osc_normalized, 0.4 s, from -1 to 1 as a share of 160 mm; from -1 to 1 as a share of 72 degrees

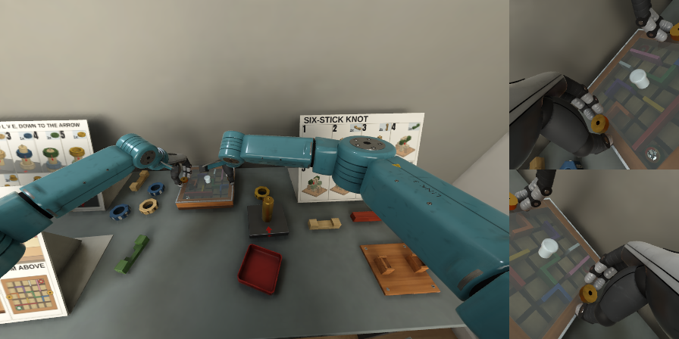R 646 -47 61, 0 -1 -100, 100 -2 0, 32, tips 14 23 124, 24 70 125, 6 71 125. L 678 121 61, 0 0 -100, -93 36 0, 32, tips 15 -23 124, 24 -70 125, 7 -71 126. Base. Head -14 41. Camera 179 -21 499, 73 -18 -66, -24 -97 0

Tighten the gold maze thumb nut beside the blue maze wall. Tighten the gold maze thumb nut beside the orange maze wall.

[-0.003, 0.000, -0.004, 0.002, -0.001, 0.538, 0.31, 0.000, 0.000, 0.000, -0.006, 0.004, 0.000, 0.000, 0.000, 0.000, 0.005, -0.004, -0.001, 0.001, 0.001, 0.543, 0.31, 0.000, 0.000, 0.000, 0.000, 0.000, 0.000, 0.000, 0.000, 0.000, 0.000, 0.000, 0.000, 0.000, 0.000]
